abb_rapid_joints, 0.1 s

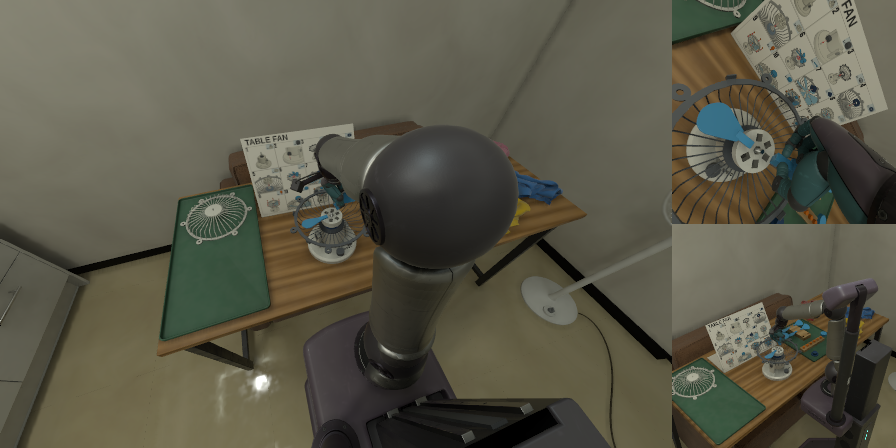R joints -37 8 -37 112 -8 39 -8, 465 -20 195, -24 -30 -92, 95 11 -29, 2, tips 18 34 106, 18 57 108, 6 45 63, -10 43 56, -22 42 51. Torso joints 627. Base. Camera 13 131 706, 59 -18 -79, -30 -95 0
MoveAbsJ [-36.7,8.4,-37.4,111.8,-7.7,39.4,-8.2], vmax, fine, tool0;
g_MoveTo 1.9;
Set_thumb [18.0,34.1,106.2];
Set_index [18.4,56.8,108.3];
Set_middle [6.3,45.3,62.5];
Set_ring [-9.9,42.9,55.6];
Set_little [-21.7,41.6,51.0];
Set_torso [627.3];
Set_base [0.0,0.0,0.0];

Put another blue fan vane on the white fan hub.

MoveAbsJ [-36.4,8.5,-37.4,111.8,-7.4,39.2,-8.7], vmax, fine, tool0;
g_MoveTo 0.0;
Set_thumb [18.7,40.9,102.5];
Set_index [20.5,49.1,103.7];
Set_middle [6.3,44.5,63.1];
Set_ring [-10.3,42.4,55.7];
Set_little [-21.3,41.5,51.0];
Set_base [0.0,-0.1,0.0];
